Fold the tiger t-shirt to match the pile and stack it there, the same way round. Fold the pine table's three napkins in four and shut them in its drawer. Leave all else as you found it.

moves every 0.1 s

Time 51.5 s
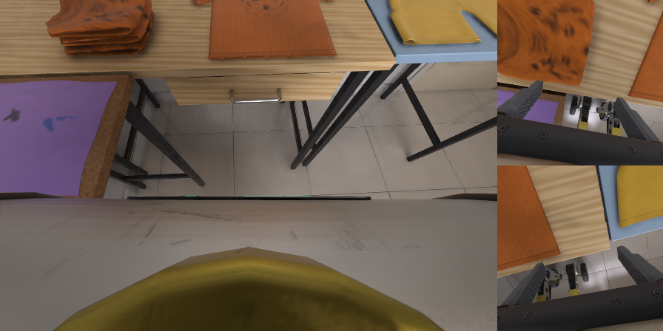C568 R569538357500600500600500500110e601495293 L441538355500600500600500499110e403494294 E500569

Re502495500 Le498495500
Re503494500 Le497494501
Re503493500 Le497493501
Re503491500 Le497491501
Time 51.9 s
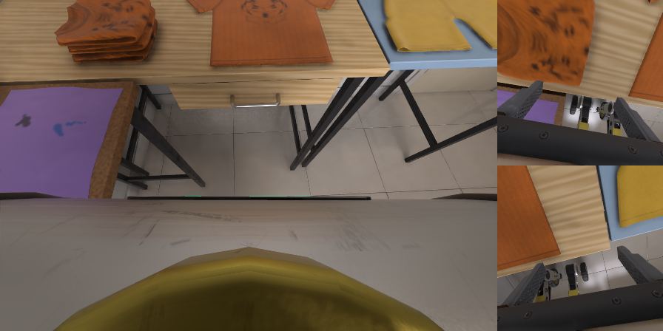C568 R569543357500600500600500500110e602497293 L441543355500600500600500500110e402497294 E500569

Re504490500 Le497489501
Re504489501 Le497488501
R500501500e503488501 Le497488501
Re503488501 Le497488501
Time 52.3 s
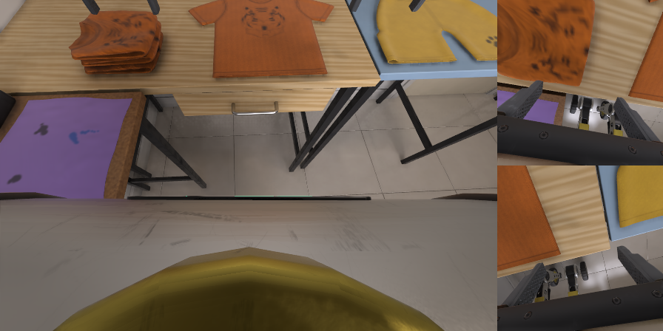C568 R569551357500600500600500500110e604501293 L441551355500600500600500499110e401500295 E500569

Re503488501 Le497488501
Re503487501 Le497488501
Re502487501 Le498487502
Re502487501 Le498487502
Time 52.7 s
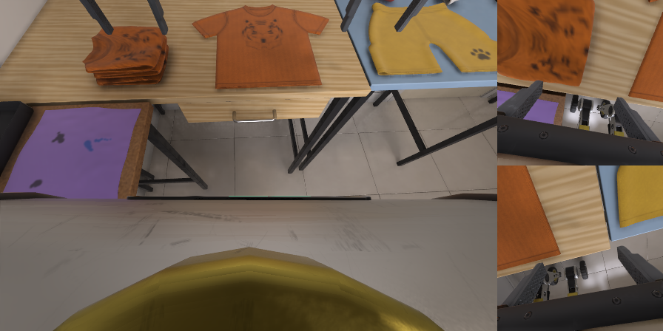C568 R569560357500600500600500500110e605504294 L441560355500600500600500500110e400503296 E500569

Re502487501 Le498487502
Re501486502 Le499487502
Re501487502 Le499487502
R500499500e501489502 Le499489502
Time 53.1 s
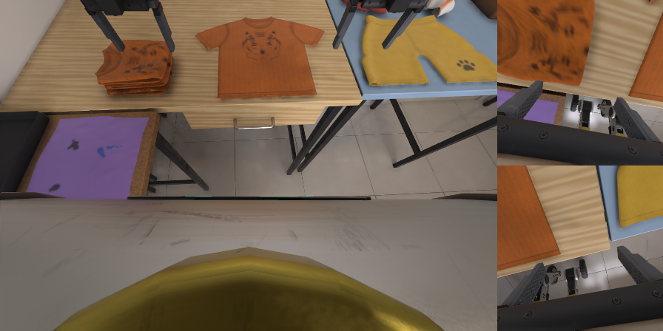C568 R569570357500600500600500500110e605508295 L441570355500600500600500499110e399507296 E500569

Re501491501 Le499491501
Re500493501 Le500492501
Re500494501 L500499500e500493501
Le500495501
